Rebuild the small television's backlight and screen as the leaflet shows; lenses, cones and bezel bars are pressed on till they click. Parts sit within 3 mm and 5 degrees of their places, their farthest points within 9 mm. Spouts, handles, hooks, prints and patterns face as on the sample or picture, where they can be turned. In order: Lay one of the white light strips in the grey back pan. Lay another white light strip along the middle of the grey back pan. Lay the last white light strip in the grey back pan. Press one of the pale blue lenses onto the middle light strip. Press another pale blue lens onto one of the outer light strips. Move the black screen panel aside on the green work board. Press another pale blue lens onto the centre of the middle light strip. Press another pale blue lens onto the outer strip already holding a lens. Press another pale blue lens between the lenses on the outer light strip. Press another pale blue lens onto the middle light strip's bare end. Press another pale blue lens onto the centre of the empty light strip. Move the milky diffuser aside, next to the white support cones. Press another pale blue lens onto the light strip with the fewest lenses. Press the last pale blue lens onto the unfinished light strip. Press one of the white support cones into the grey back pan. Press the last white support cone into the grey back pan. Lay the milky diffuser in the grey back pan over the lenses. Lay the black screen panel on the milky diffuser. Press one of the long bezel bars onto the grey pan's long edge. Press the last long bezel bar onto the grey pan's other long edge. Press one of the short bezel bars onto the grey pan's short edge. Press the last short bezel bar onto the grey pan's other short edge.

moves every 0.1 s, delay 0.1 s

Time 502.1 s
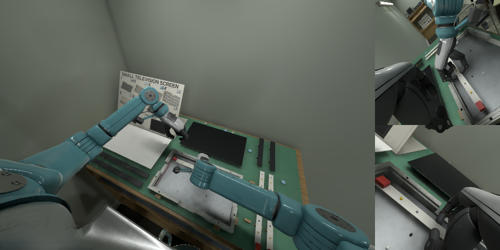C544 R512644330488599507537498593005t518532607i518560608m506544563e570588263 L488617352505600499406505534011t518472606i518434608m506457574e419584313 E525544

R500503500503500498500
R500503500
R501503500
R501503500
R500503500500500501500
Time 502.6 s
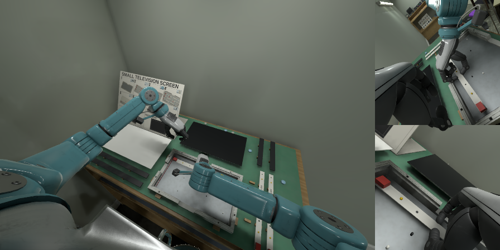C544 R512645331490599510537494593005t518532607i518560608m506544563e569589263 L488617352505600499406505534011t518472606i518434608m506457574e419584313 E525544

R500503500500500502500
R500502500
R500502500
hold
R500501500
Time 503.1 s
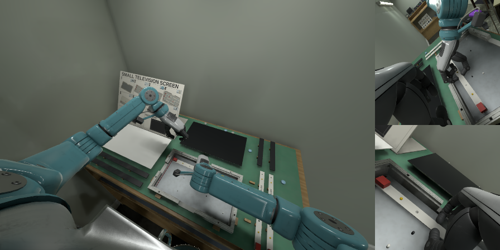C544 R512646331488599510537495593005t518532607i518560608m506544563e570589262 L488617352505600499406505534011t518472606i518434608m506457574e419584313 E525544

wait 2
Rt501504498i501496498
R500500500t500499500i500499500
R500499500i500501500
R500497500t500498500i500502500
R502486499t500497500i500503500e507494503
R506474497500498500500t500496500i500505500m500500501e515489504
R516467489499487500500i499505500m500499506e537484499
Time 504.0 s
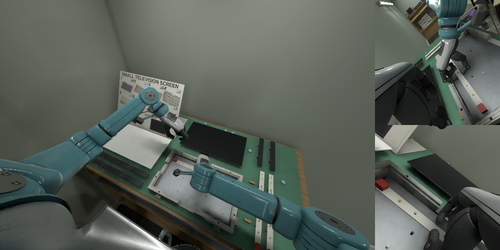C544 R513642330488599510536495593009t518530607i518562608m506544563e573587263 L488617352505600499406505534011t518472606i518434608m506457574e419584313 E525544

R528467481498475499500e557478491
R536476475498469499500m500500506e565475483
R538488473498467499500m500500506e562473477
R540497471497466499500m500500505e557470473
R543499469497465499500
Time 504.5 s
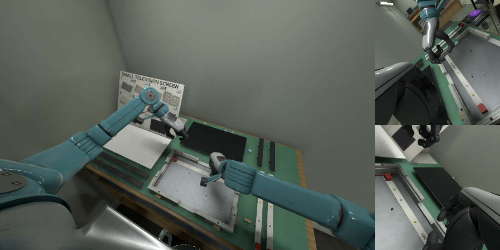C544 R528631319487599501490497599013t518527607i517566608m506543572e603574254 L488617352505600498406505534011t518472606i518434608m506457574e418584313 E525544

R546500467497465499500
R546500467497466499500m500500501
R541501471497468499500e526456483
R537502475497470499500e517463488
R537507477498471499500e511481487
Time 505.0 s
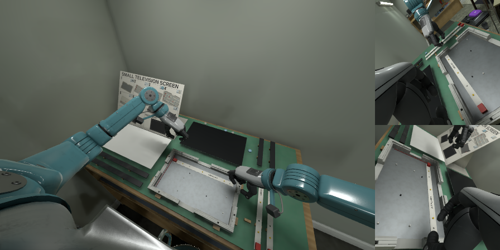C544 R551631302493599490435503576013t518527607i517567608m506543574e620554242 L488617352505600499406505534011t518472606i518434608m506457574e418584313 E525544

R536514476498471499500
R531518477498473500500
R522517483498478500500
R514514490499486500500
R506508496499493499500
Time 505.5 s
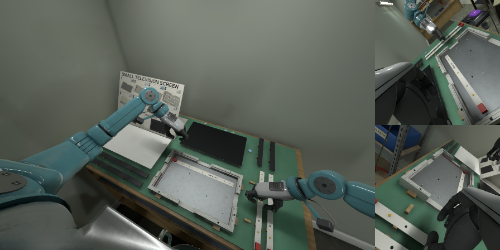C544 R567638291499599485409505540013t518527607i517567608m506543574e622558236 L488617352505600499406505534011t518472606i518434608m506457574e418584313 E525544

hold
hold
R500508500t500502500i500498500
R500516500t500502499i501498499
R500516500t500502500i500498500
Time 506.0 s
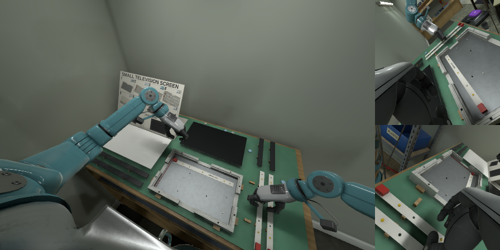C544 R568642290500599485407506537011t518528607i517566608m506543574e621560237 L488617352505600499406505534011t518472606i518434608m506457574e419584313 E525544

R500511501t500502499i500498499
R500505500t500504498i500496498m500500497
Rt499500500i500499500m499500500
Rt500499501i500501501m500500501
hold
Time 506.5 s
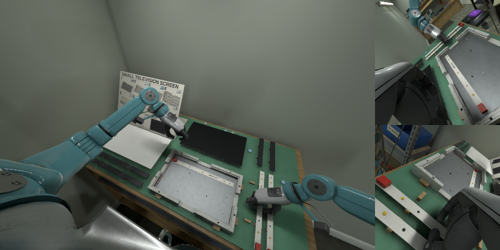C544 R568646290500599485407506537008t517530606i518564608m506543574e620562237 L488617352505600499406505534011t518472606i518434608m506457574e419584313 E525544

hold
Rt500505500i500495500
hold
Ri501495500
Rt500499499i500499499
Rt500502498i501497498m500500498
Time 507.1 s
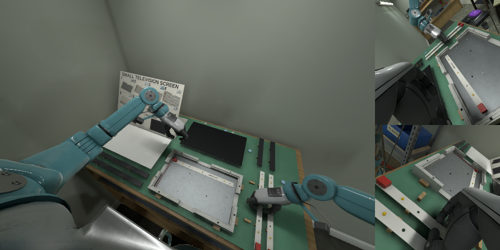C544 R568645290500599485407506537005t518533607i518561608m506543574e620562237 L488617352505600499406505534011t518472606i518434608m506457574e419584313 E525544

Rm500500497
R500496500t500504498i500496498m500500497
R500487500i500495498m500500497
R496480503500504500500t501505498m500500497e505485500
R488476506501509500500i501494498m500500497
